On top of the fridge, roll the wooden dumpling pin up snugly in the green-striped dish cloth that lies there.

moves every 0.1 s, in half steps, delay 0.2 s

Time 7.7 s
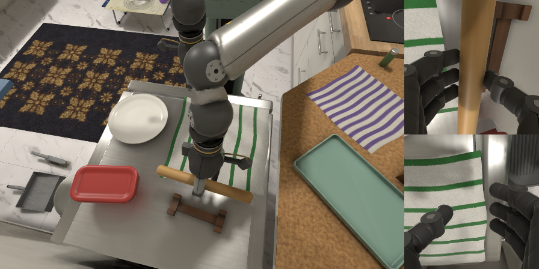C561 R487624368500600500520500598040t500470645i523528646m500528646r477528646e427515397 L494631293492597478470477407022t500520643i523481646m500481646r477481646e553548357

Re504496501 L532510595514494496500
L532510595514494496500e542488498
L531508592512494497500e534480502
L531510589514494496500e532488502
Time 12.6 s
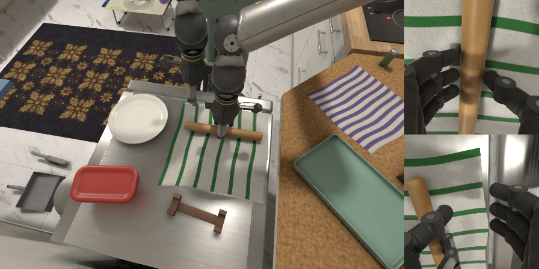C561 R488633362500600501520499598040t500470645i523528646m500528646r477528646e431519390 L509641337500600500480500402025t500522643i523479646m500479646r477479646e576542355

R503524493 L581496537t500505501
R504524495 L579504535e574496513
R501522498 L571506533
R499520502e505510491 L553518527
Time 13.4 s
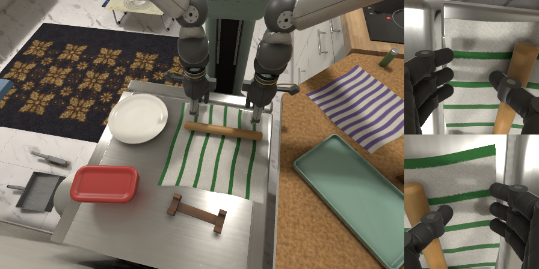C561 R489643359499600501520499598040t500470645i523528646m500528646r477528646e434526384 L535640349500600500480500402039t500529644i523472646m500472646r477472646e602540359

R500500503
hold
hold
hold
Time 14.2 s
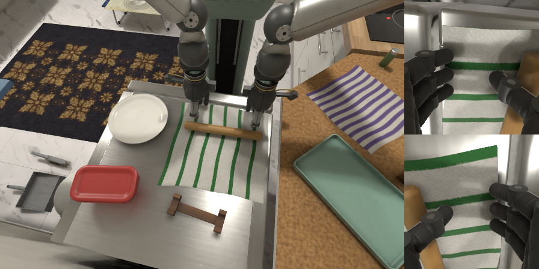C561 R488645359499600501520499598040t500470645i523528646m500528646r477528646e434527383 L535645349500600501480500402039t500529644i523472646m500472646r477472646e602543358

R500502503 L500502503
R500504500 L502502501
R500504500 L502504501
R500504503 L499504502
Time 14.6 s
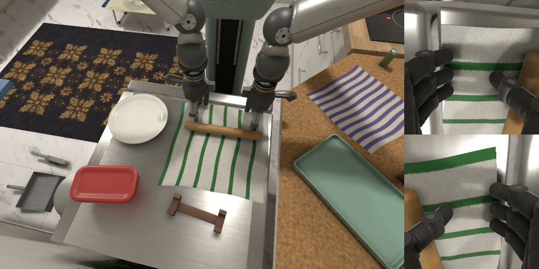C561 R488646359501600501520499598040t500470645i523528646m500528646r477528646e433528383 L535646349500600501480501402039t500529644i523472646m500472646r477472646e601543358

R500502503 L500504503
R499502502 L500504503
Lt500501501
Lr500499501
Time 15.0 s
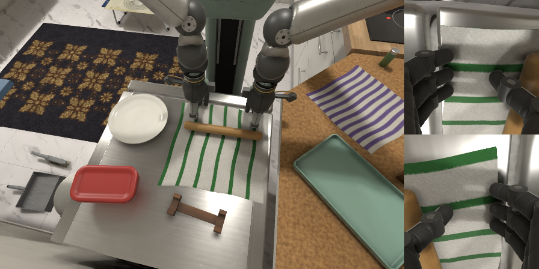C561 R488647359501600501520499598040t500470645i523528646m500528646r477528646e434528382 L535647349500600501480501402039t500529644i523472646m500472646r477472646e601544358

Rt500501500 Li500499501m500499501
Lt500502501
Ri500499500m500499500r500499500 Lt500499500i500501500m500501500r500501500
R499502502t500504500i500496500m500496500r500496500 Lt500495500i500505500m500505500r500505500
hold
R500504503t500504500m500496500r500496500 Li500505500m500505500r500505500
Rt500504500i500496500m500496500r500496500 L500502503t500495500i500505500m500505500r500505500
Rt500504500m500496500r500496500 L500504503t500495500i500505500m500505500r500505500
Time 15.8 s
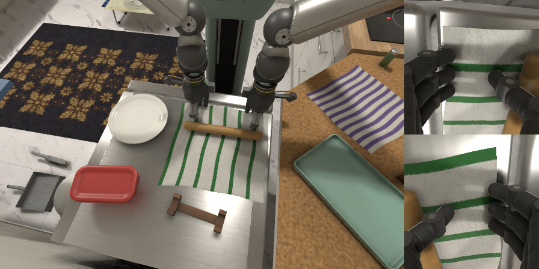C561 R488647359501600501520499598035t500472645i523525646m500525646r477525646e433529382 L535647349500600501480500402034t500527645i523475646m500475646r477475646e601544358

R500502503t500504500i500496500m500496500r500496500 Lm500505500r500505500
Rt500504501i500496501m500496501r500496501 Lt500495500i500504500m500504500r500505500
R500504503t500504501m500496501r500496501 Lt500496500i500504500m500504500r500504500
Rt500504500i500496500m500496500r500496500 Lt500496500i500504500m500504500r500504500
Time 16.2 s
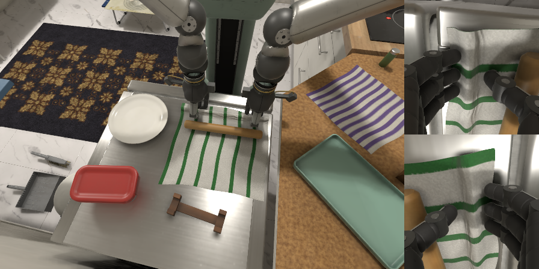C561 R488647359501600500520500598028t500475645i523522646m500521646r477521646e434529382 L535647349499600500480500402024t500522645i523480646m500481646r477481646e601544358

Rt500505500i500495500m500495500r500494500 Lt500496500i500504500m500504500r500504500
R499504502t500506500i500495500m500495500r500494500 Lt500496500i500504500m500504500r500504500
Ri500496500m500495500r500495500 Lt500496500i500504500m500504500r500504500
Rt500505500i500496500m500495500r500495500 Lt500496500i500504500m500504500r500504500
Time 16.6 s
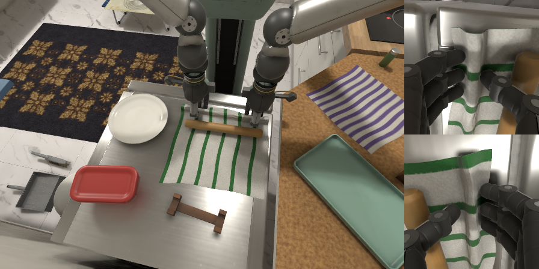C561 R489647359501600500520500598020t500479645i523517646m500517646r477517647e434529382 L535647349499600500480500402016t500518645i523485646m500485646r477485646e601544358

Rt500505500i500496500m500496500 Lt500496500
Rt500505500i500496500 Lt500496501i500502501
Rt500505500 Lt500496499i500501500m500502500r500502500
Rt500510496i500496499m500495498r500494498 L500504503t500486493i500507497m500507497r500507497
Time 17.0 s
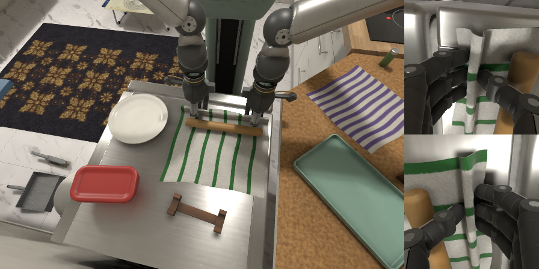C561 R488647359501600500520500598009t500484645i523512646m500511646r477511647e433529382 L535647349499600500480500402007t500514644i523489646m500489646r477490646e601544358

Rt500518491i500491496m500489496r500488495 Lt500478488i500512495m500513495r500513495
Rt500518490i500490496m500489495r500488495 Lt500483491i500509496m500510496r500509496
Rt500512494i500494498m500491497r500493497 Lt500487494i500504499m500509498r500505499
Rt500509496i500499500m500492497r500497499 Lt500490495m500508498r500501500
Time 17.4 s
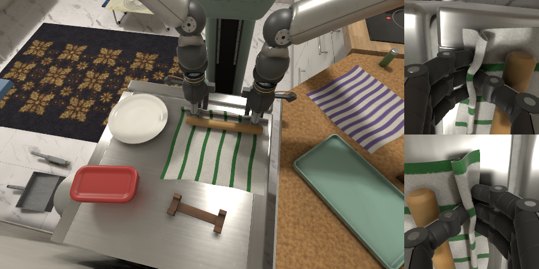C561 R488648359501600500520499598000t500491643i523507645m500509646r477506645e433529382 L535647349500600501480501402000t500508642i523495644m500491645r477495644e601544357

Rt500507497i500503501m500493498r500499500 Lt500491496i500498501m500507498
Rt500505498i500503501 Lt500493497i500498501m500507498r500501500
Rt500504499i500503502m500494499r500500501 Lt500494498i500497502m500506499r500499501
Rt500503499i500503501m500495499 Lt500496498m500505499
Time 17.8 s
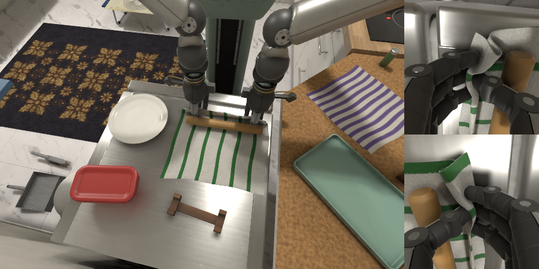C561 R489648359501600501520499598000t500492643i523502643m500509646r477503644e434529382 L535647349500600501480501402000t500508643i523498643m500491646r477497644e601544357

Ri500502501 Li500498501
Rt500502500r500500499 Lt500497499i500498501m500504499r500499500
Rt500501500i500502501m500496499r500501500 Lt500498500m500503500r500498501
Rt500500501m500497499 Lt500499500i500498501
